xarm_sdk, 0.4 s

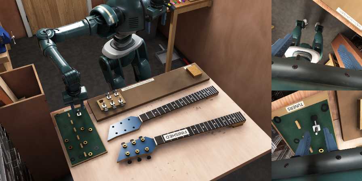R 281 -599 1025, -1 0 -100, 40 91 -1, 32. L 284 -52 1245, 0 0 -100, 0 -100 0, 110. Base. Camera 1083 -1002 2036, -49 49 -72, 71 71 0
right.set_servo_cartesian([281.2, -598.5, 1025.1, -179.7, -0.2, 156.1])
right.set_gripper_position(248)
left.set_servo_cartesian([284.3, -51.7, 1244.6, 179.9, 0.0, 0.1])
left.set_gripper_position(850)
base.move(0.0, 0.0, 0.0)

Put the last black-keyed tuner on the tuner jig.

right.set_servo_cartesian([280.6, -598.4, 990.4, -179.7, -0.2, 155.6])
left.set_servo_cartesian([284.3, -51.7, 1244.6, 180.0, 0.0, 0.1])
base.move(-0.1, 0.1, 0.0)
